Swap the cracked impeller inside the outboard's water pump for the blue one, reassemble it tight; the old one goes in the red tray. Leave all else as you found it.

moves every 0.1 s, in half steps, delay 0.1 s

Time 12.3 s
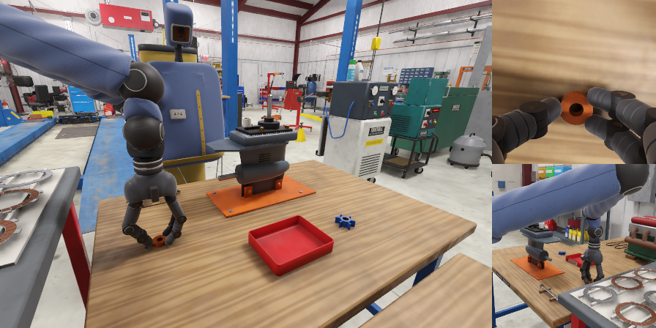C520 R448589366500600500587500549025t500475677i515523678m485523678e349461379

Rt500498500i500502500m500502500
Rt500497500i500503500m500503500
Rt500496500i500505500m500505500
Rt500496500i500505500m500505500
Ri500503500
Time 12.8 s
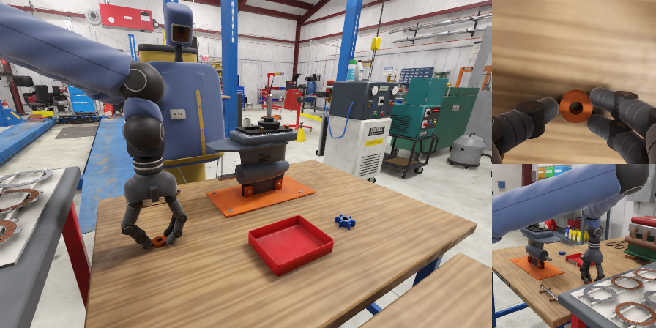C520 R448589366500600500587500549032t500472677i515526678m485526678e349461379

hold
hold
R501496503
R501484503
R502466501
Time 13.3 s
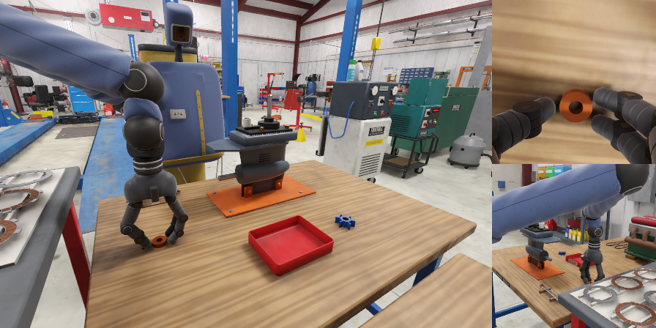C520 R448589366500600500587500549038t500469677i515529678m485530678e349461379

R502434501
R502410504500502500500e488458521
R511394513500510500500e492448526
R518390524500516500500e504448525
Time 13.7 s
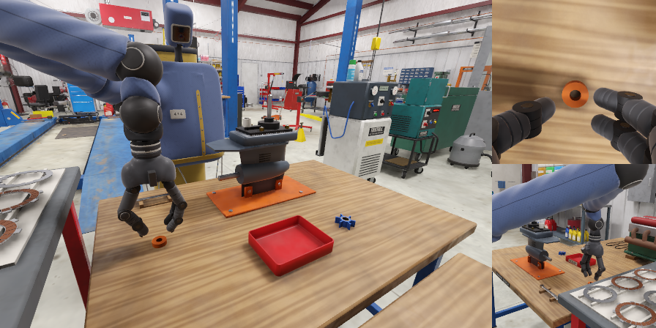C520 R448577366500600500587500549038t500469677i515529678m485530678e346455382

R530392536501522503500e515452522
R537398544501526503500e525452521
R547406552502528501500e535434531
R552410559500530500500e540422539
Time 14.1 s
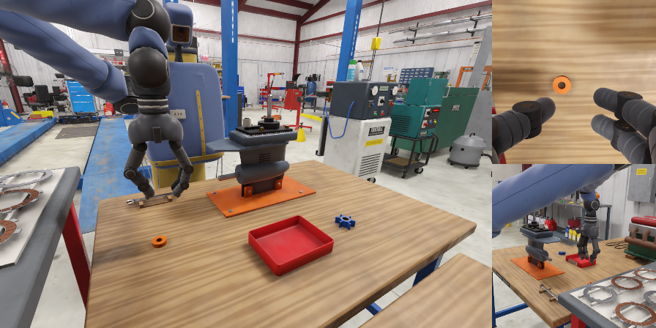C520 R454556373500600500594500535038t500469677i515529678m485530678e349444387

R554414563500532500500e543436534
R555418566500532500500e543448529
R557424567502532501500e547436543
R559426570502534501500e552438543
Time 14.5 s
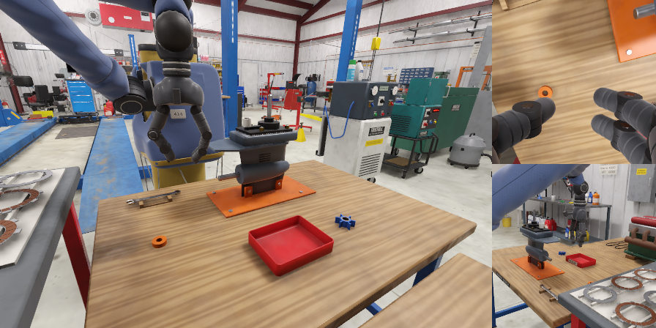C520 R465538385500600499599500513038t500469677i515529678m485530678e357429395

R563428572500534500500e550454533
R564434573500534500500e550462529
R563440575500532500500e554448547
R567440577500532500500e555450549
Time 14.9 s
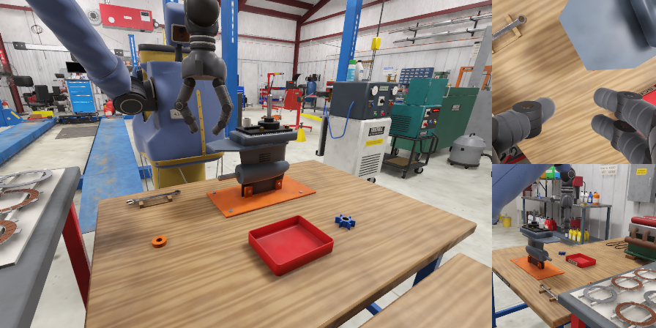C520 R477523399500600499599500489038t500469677i515529678m485530678e369417404

R569444581501530498500e555464536
R569452581501528498500e558480524
R567462577503524499500e561486518
R563474572502520501500
